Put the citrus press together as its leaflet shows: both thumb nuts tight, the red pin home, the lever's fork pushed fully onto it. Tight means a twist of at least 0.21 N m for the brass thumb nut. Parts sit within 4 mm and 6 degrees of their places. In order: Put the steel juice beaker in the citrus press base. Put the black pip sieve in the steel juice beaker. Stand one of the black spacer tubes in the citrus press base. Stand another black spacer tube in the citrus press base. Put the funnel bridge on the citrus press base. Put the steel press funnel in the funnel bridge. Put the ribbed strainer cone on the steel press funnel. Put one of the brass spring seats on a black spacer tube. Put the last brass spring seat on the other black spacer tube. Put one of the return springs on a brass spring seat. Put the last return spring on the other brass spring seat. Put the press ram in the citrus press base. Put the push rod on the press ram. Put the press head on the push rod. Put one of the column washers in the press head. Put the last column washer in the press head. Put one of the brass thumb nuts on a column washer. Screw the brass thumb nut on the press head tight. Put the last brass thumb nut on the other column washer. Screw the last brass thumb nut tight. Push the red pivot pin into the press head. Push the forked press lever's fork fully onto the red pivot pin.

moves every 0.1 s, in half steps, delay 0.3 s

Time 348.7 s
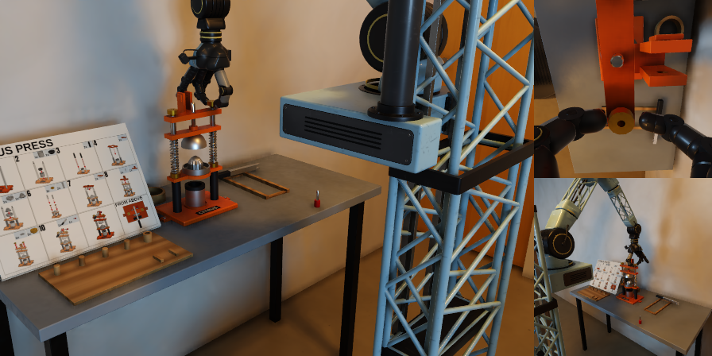C520 R462581629500600500435500576036t500469658i530624657m500529660r470620661e510422572

R509500511r500503497
R509502521m500496499r500503497e495506506
R515500523m500495498r500503497e498504506
R521500518r500503497e506502509
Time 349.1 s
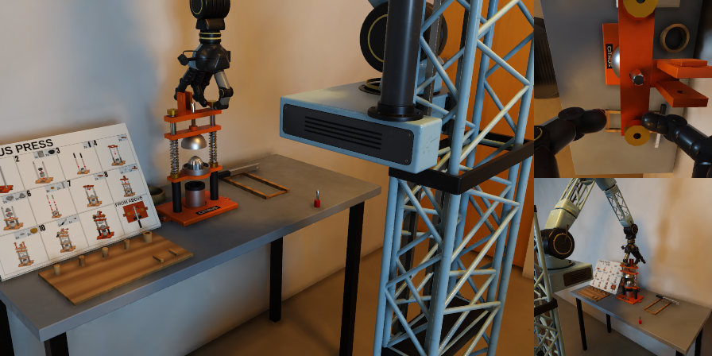C520 R463581623499600500434499575040t500469658i530624657m500532661r470619662e510421569

R527502514m500494498e510498510
R530502507r500505496e511496505
R522500504m500493498e509496504
R489500529m500492498
